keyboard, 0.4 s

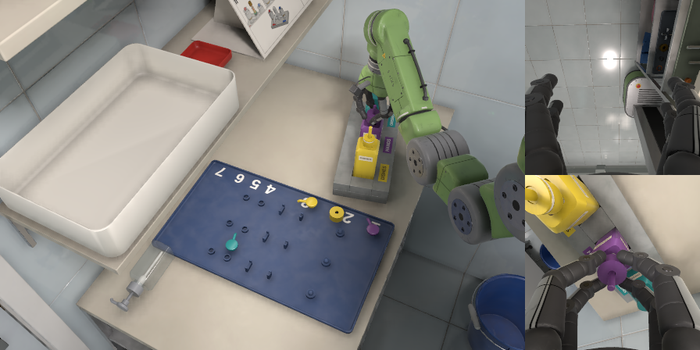R 226 875 913, 0 100 0, -62 0 79, 12, tips 19 -14 146, 18 13 147, -18 14 146, -18 -15 146. L -259 910 109, 0 100 0, 51 0 86, 126, tips 18 74 147, 18 -74 147, -18 -74 147, -18 74 147. Base. Camera 1873, -5 77 64, 100 7 0

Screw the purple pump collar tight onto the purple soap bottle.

R> e45 x12
